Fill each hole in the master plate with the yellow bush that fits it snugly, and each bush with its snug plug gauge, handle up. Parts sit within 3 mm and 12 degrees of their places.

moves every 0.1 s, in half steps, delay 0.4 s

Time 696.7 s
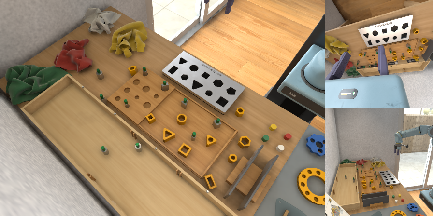C560 R547617408499600500574501432072e627552399

hold
B500496500
B500487500
B501475500
B501463500
B501453500
B502445500
B501442500
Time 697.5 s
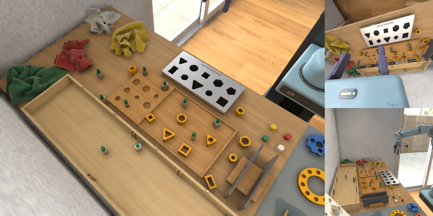C560 R544617410499600500574501432072e625552400

B501440500
B502441500
B501446500
B501452500
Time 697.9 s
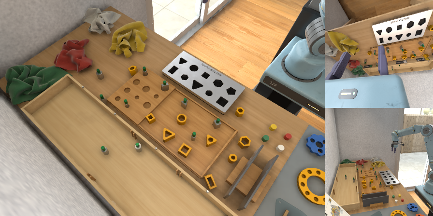C560 R528618424499600500574501432072e610552413

B501460499
B501471500
B501484500
hold
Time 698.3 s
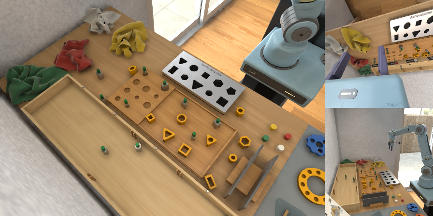C560 R509617441499600500574501432072e591552430

hold
hold
hold
hold
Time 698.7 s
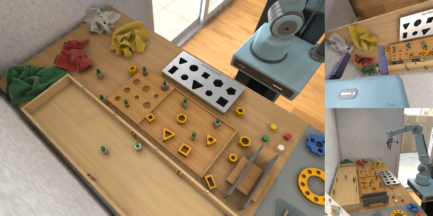C560 R500618448499600500574501432072e580552439

hold
R505506483
R510514461
R517524434500504500500
R522534414500508500467
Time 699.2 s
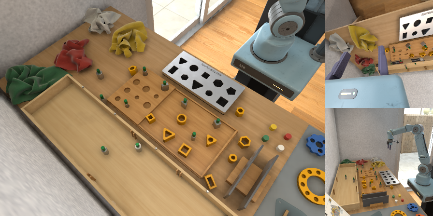C560 R501617448499600500574501432072e581552439

R526538406500508500500
R526536406500508500500
R526536403500508500500
R526536403500510500500
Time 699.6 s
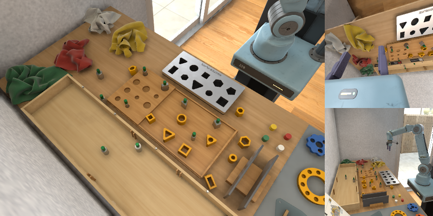C560 R503621440499600500573501431072e582551437

R526538406500510500500
R526538403500508500500
R526536406500508500500
R526538403500510500500
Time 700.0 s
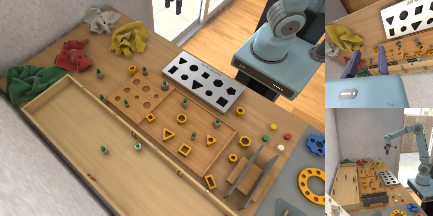C560 R508629419499600500568501427039e584550431

R526538403499510498500
R524538405500508500500
R524536405500508500500
R526536403500510500500
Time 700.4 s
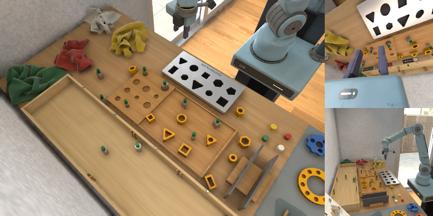C560 R514637398499600500563501422039e583551425

R526538406500510500500
R526538406500508500500
R526538403500508500500
R526538406500510500500
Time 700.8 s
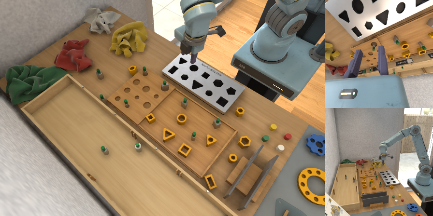C560 R520645376500600500557501418039e578554416

R524538405497510500500
R524536405497508500500e483536442
R527536405500508500500e485538438
R526538406500510500500
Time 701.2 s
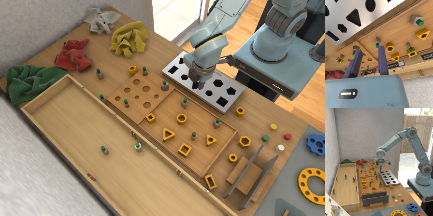C560 R526654355500600501551501414039e574559404

R522538412500508500500
R520538421500506500500
R515530448
R507522474
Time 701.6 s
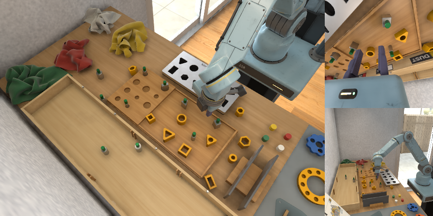C560 R531662334500600500545500411039e570567390

R501512492
hold
hold
hold
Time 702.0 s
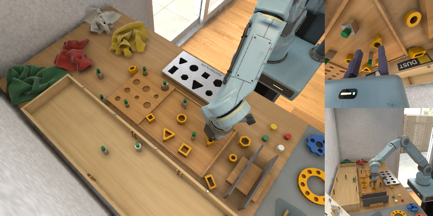C560 R536670318500600501541501409039e570576378

hold
R497502500498500501500
R496506498
R493508498498500501500
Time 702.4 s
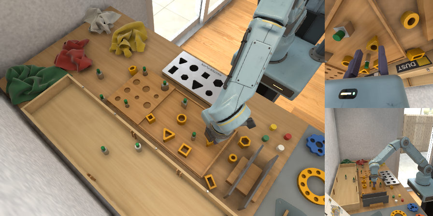C560 R536672316500600500541500409039e569577376

R495510497
R497514500
R500518500
R500516500
R500512500500500500461
